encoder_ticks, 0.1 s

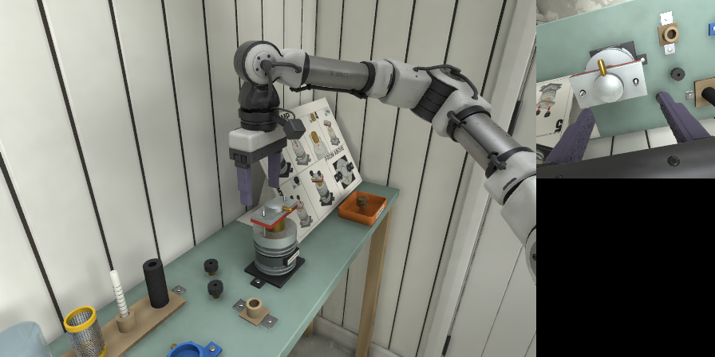R joints 41 110 -75 103 -67 99 -126, 684 121 185, 1 0 -100, -22 97 0, 77. Torso joints 525. Camera 276 469 445, 68 -61 -41, -67 -74 -2
2510,3300,1195,3224,1284,3173,619,77,525

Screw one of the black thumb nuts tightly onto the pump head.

2418,3297,1151,3142,1259,3165,618,42,525
